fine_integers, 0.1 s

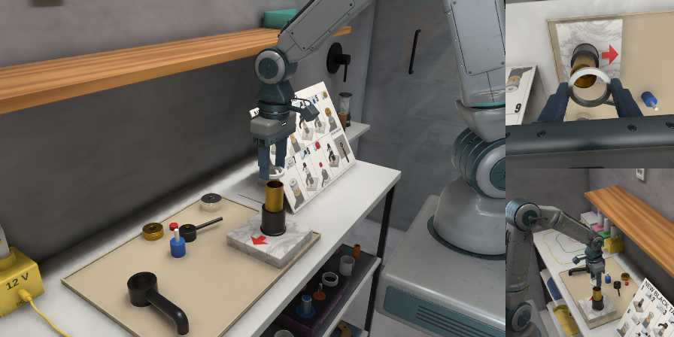R 457 109 1003, 1 0 -100, 0 100 0, 54. Base. Camera 37 789 1378, 52 -74 -43, -82 -57 0
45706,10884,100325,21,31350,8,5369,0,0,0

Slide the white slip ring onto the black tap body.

45403,10341,99316,19,31368,-45,4300,-10,0,-5
